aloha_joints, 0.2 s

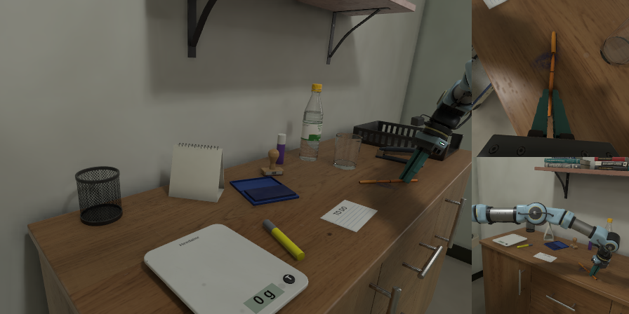R joints 80 78 -19 34 40 85 51, 301 -825 16, 35 22 -91, 54 -84 0, 7. Torso joints 706. Camera 439 144 324, 37 -88 -30, -91 -40 5
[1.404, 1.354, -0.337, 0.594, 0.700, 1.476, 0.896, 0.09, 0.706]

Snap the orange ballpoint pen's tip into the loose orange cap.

[1.392, 1.359, -0.334, 0.582, 0.692, 1.488, 0.885, 0.00, 0.707]
